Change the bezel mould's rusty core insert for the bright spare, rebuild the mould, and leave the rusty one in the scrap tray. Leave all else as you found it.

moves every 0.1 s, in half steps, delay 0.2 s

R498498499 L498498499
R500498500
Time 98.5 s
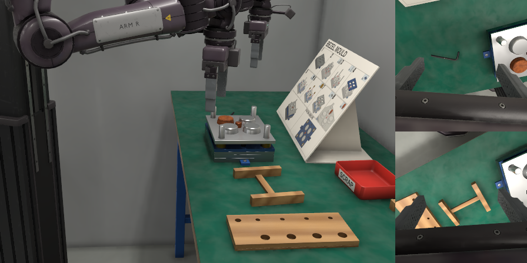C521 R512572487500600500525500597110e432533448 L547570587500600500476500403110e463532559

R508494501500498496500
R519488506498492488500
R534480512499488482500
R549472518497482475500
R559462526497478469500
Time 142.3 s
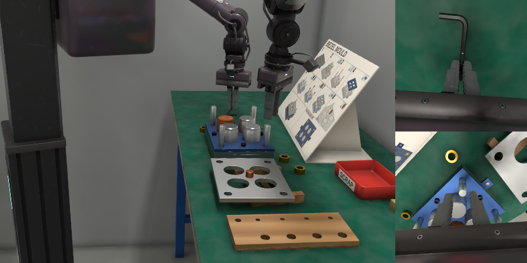C521 R550590523494600506450502413025e554494450 L534610607503600498403504524006e467502608

R498464514529432520500 L502426419478424485500
R500464515534424522500 L502438408476426484500
R502466516541422521500 L502454397472436484500
R502468516546424519500 L505470392470444484500
R500474515552426516500 L504484387470450484500e476518506
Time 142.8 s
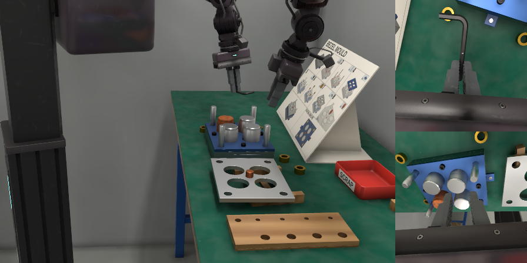C521 R551581528467592522510527404025e554491443 L534592585523596486411515458006e450500615

R500478515555430513500 L502490387470456484500
R500482511554438511500 L502494387468458483500
R501484509548448509500 L502494389468460483500
R497490507539458509500 L501494395473462483500
R498492506532468506500 L503496406476466484500
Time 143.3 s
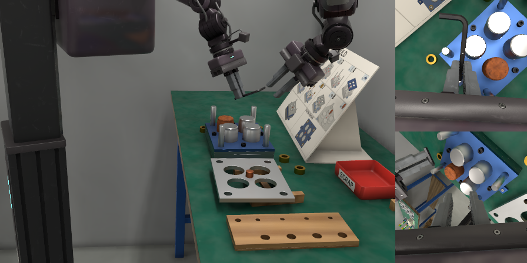C521 R551575532440573533553567448025e554492446 L535589554546585474439508421006e445508616

R499494502520478504500 L502496432481476488500e512526492
R498496499512486503500 L500496457488486493500
R497496501 L499498480
L499500493498498499500
R499498497
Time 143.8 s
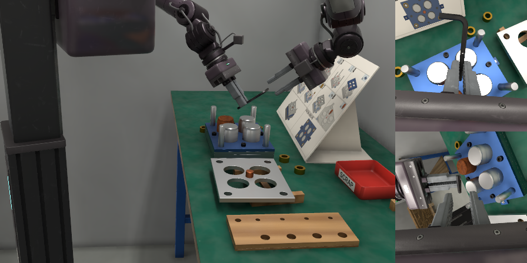C521 R551574533431564533558577472025e554493451 L535589539558576472457500410006e447514614

hold
hold
hold
L497500501
hold
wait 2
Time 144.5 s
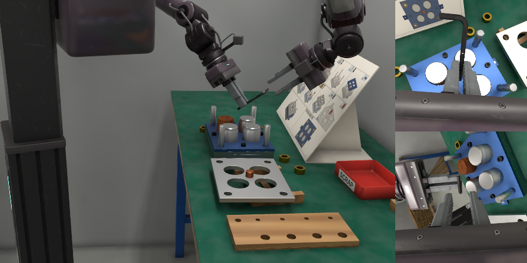C521 R552574533431564533558576472025e554492451 L535589539558576472457500410006e447514614

R488508502500500500491
R478516506
R468524511
R462528513
R465526512
R475520509
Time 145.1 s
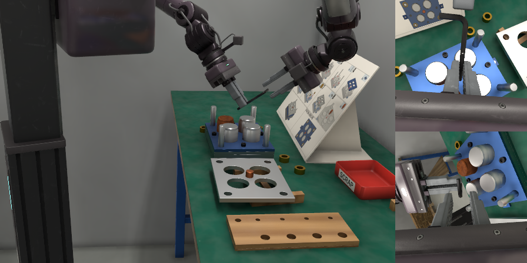C521 R547578535431564532558576472016e554496451 L535589539558576472457500410006e447514614

R485510505
hold
hold
R499498497501500498484
hold
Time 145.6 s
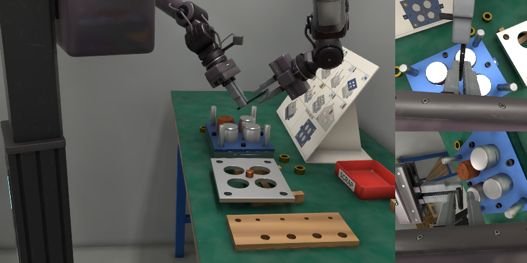C521 R542582537431564533558577472016e554498452 L535589539558576472457500410006e447514614

hold
hold
hold
hold
hold
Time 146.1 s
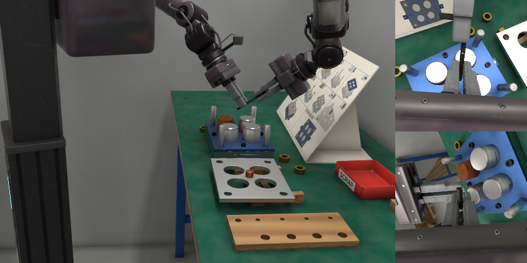C521 R542582537431565533558576472006e554498451 L535589539558576472457500410006e447514614

hold
L498498499500500500519
hold
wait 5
L499500497
L494494500
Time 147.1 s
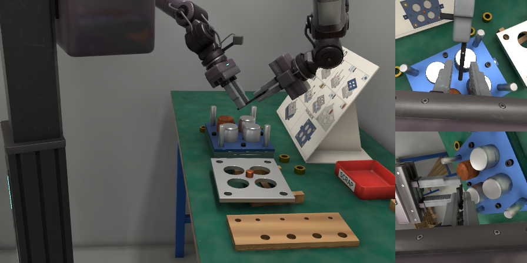C521 R542582537431565533559576472006e554498451 L535589539558576472457500410025e446514614

L488486502
L477474514
L463462528
R497498497498502499500 L456466551
R495496496494508498500 L459486576
R494494493488516493500 L462502590
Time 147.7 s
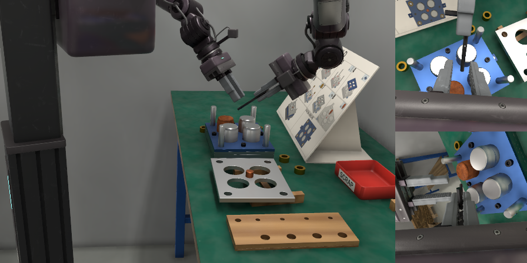C521 R543582537431565533558576472006e554498451 L529583544558576472457500410025e435509617

R494494487478528489500e504486467 L463506593
R493490484474536485500 L465506587
R493488480470540484500 L468506580
R492488477468544483500 L475504563
R492490477466544482500 L483502543
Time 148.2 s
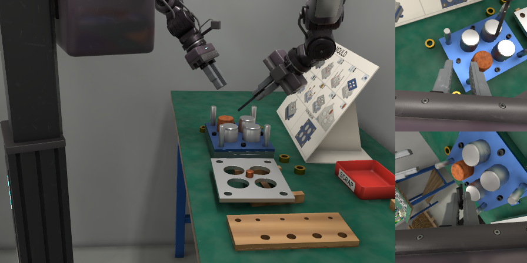C521 R541580535446577535555563446006e554495441 L519583568558576472457500410025e412504615

R492488477465544484500 L489500522
R492488477465544484500
R492488477466544482500 L500500500
R491486475466544482500e495472539
R490490472466544482500e493468545
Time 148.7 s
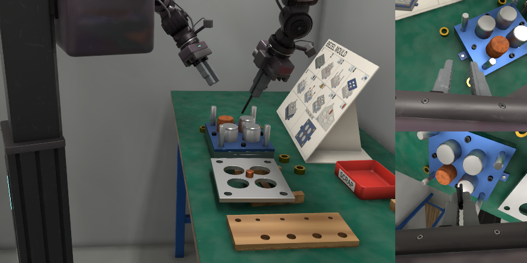C521 R539577529472593525531533411006e554490441 L516584577558576472457500410025e408502614

R490500472466546482500e493478551
R489520474473542483500
R491546479483532484500
R492558482490522487500
R494544487495514491500
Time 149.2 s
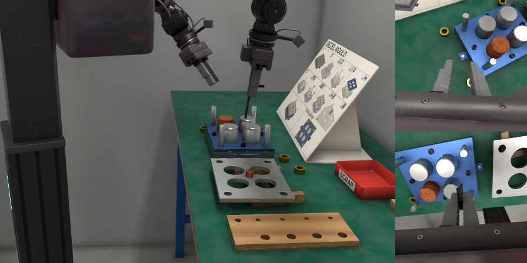C521 R536579523494600503495503400006e553487452 L516584577558576472457500410025e408503614

R497524492498508495500
L497498497
hold
R499498497
hold
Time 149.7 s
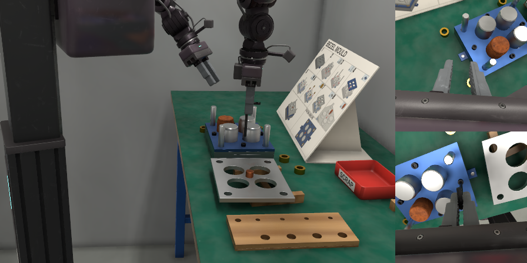C521 R536588521500600500486500401006e553490455 L516584577558576472457500410025e408503614

R498506499500486500500
R496518500500458500500
R496524500500454500500
R498520499500476500500
R498512499
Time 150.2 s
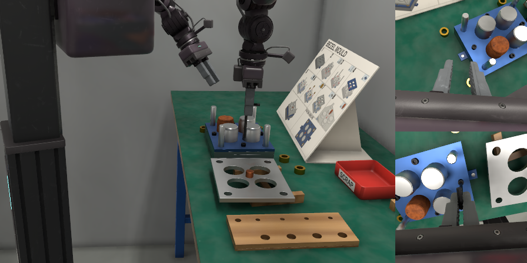C521 R535590521500600499505499400006e552491457 L516584577558576472457500410025e408503614

R499508497
R500508496
R499508497
R499506497
hold
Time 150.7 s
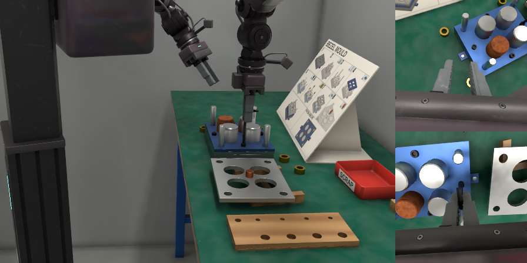C521 R535594521500600499511499401006e552492458 L516584577558576472457500410025e408503614

hold
R498502499502456501500e496486509
R498502499501412503500
R497502501500394500500
R496500499500400500500
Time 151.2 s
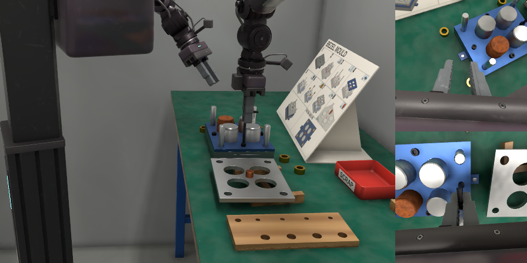C521 R535594522500600500532500405006e552489459 L516584577558576472457500410025e408502614

R499488497500440500500
R499472497500482500500
R498442499500514500500
R490426504500534500500e494464493
R465442527500554500500
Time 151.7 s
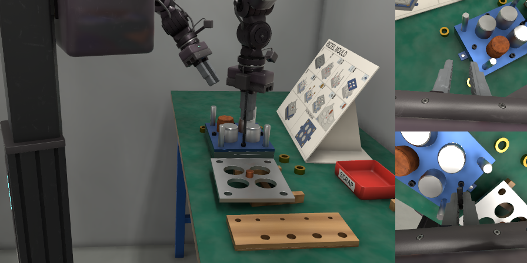C521 R535590522500600499577500436006e551483459 L516584577558576472457500410025e408502614

R441470552498568499500
R430488562498572499500e480520572
R432498561500568500500e471504572
R448514544501552498500e475504557
R469530524501532498500e484520539
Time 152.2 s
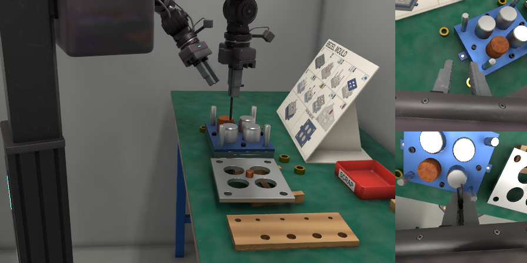C521 R522580534499600499531499405006e546482472 L516584577558576472457500410025e408502614

R486536507502514501500e494528521
R496532499502504501500e498520510
R499518497
hold
R499500497
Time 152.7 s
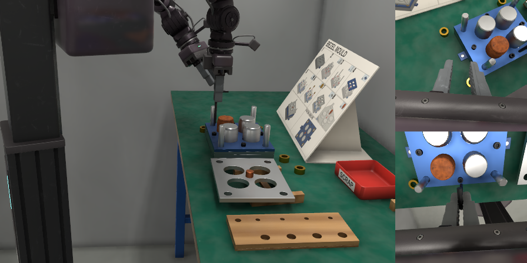C521 R517587539499600500511500401006e544487478 L516584577558576472457500410025e408502614

hold
R499500497
R499510497
R498522499
R498522499
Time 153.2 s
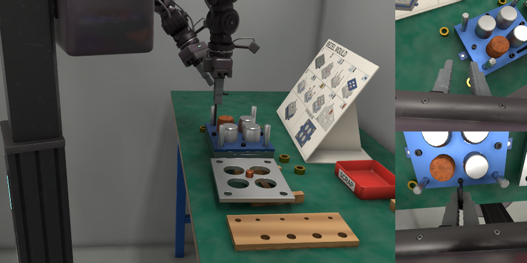C521 R516588539500600500511500401006e544487479 L516584577558576472457500410025e408502614

R498516499
R499510497
R500508496
R500508496
R499508497
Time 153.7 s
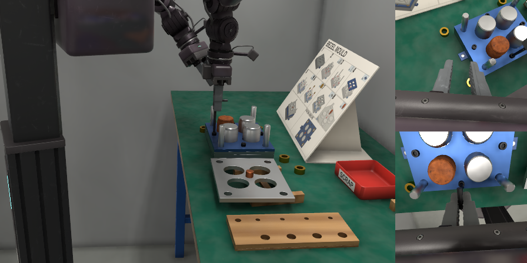C521 R516593540500600500511500401006e544490480 L516584577558576472457500410025e408502614

hold
hold
R498502499500456500500
R498502499500412500500
R496502499500396500500e482466519
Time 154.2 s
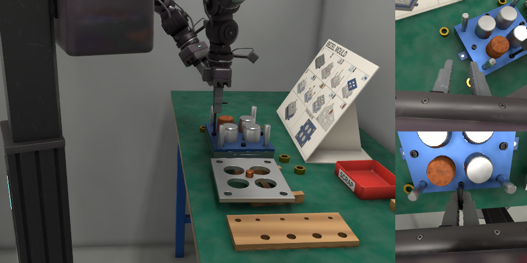C521 R516594540500600500515500401006e543490480 L516584577558576472457500410025e408502614

R496500499500400500500
R497488497500436500500
R499470497500480500500
R503442499500514500500
R506426507500534500500
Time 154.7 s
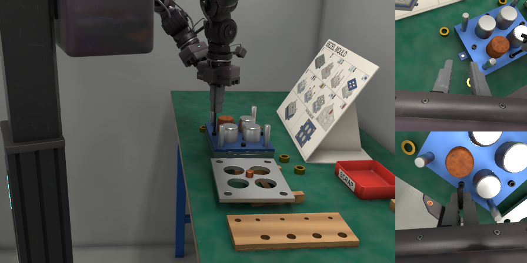C521 R516593540500600500578500438006e540482482 L516584577558576472457500410025e408503614

R524442536500554500500
R546470564498568499500
R554490575498572499500
R552500575500568500500
R539514554503550499500
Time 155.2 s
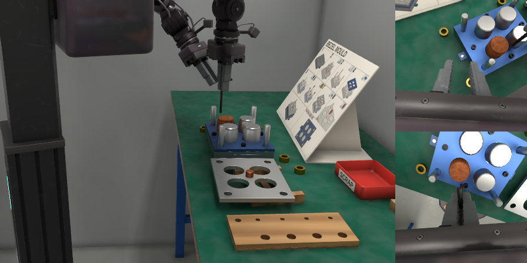C521 R523580550500600499543499410006e538481486 L516584577558576472457500410025e408503614

R525528529503530499500
R511534511501514498500
R502532501
R499518497
hold
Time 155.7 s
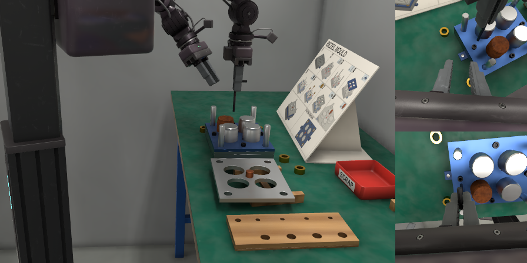C521 R531586561499600499510499401006e534489492 L516584577558576472457500410025e408503614

hold
hold
R499498497
R499502497
R497512497
R496522499
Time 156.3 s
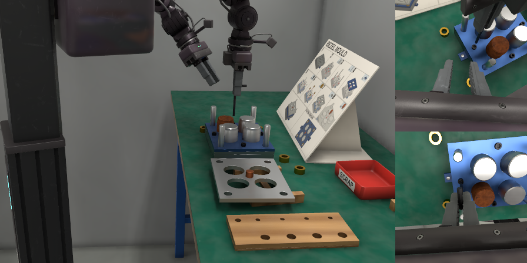C521 R531588561500600499511499401006e534490492 L516584577558576472457500410025e408503614

R498522499502498501500
R499516497
R499510497
R499508497
R499506497e493498508
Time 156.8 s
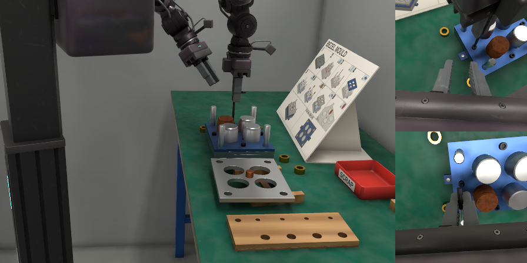C521 R531593561499600500511500401006e534493493 L516584577558576472457500410025e408503614

R499506497e493498508
Re493504506
R497502497
hold
R499502497500500500500
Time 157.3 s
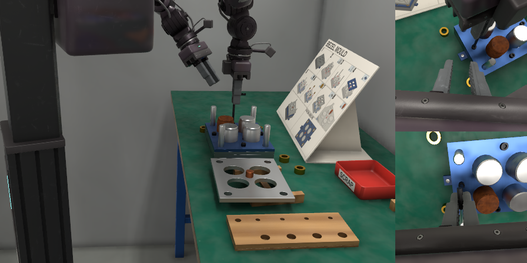C521 R531594561500600500511500401006e533493494 L516584577558576472457500410025e408502614

hold
hold
R497502497500456500500
R496502499500412500500e493496508
R496502500502394501500e490504509
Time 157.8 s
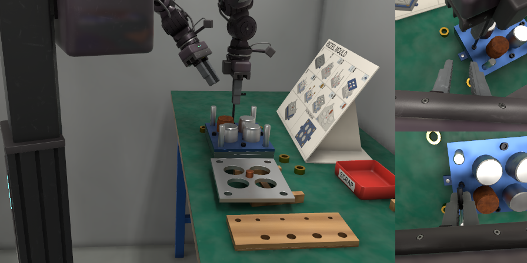C521 R531594561499600499524500403006e533492494 L516584577558576472457500410025e408502614

R496500499502400501500e493502506
R496488499502438501500e500502500
R499470497500480500500e504494495
R502442494500514500500
R510424487500536500500
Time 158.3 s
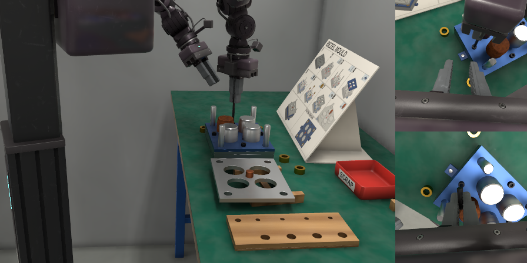C521 R531592562500600499578500438006e533491494 L516584577558576472457500410025e408502614

R532442463500554500500e528472464
R559472440500566500500e544490444
R573490426500570500500e547502437
R570500429499566502500e539502440
R552514445500550500500e521498463
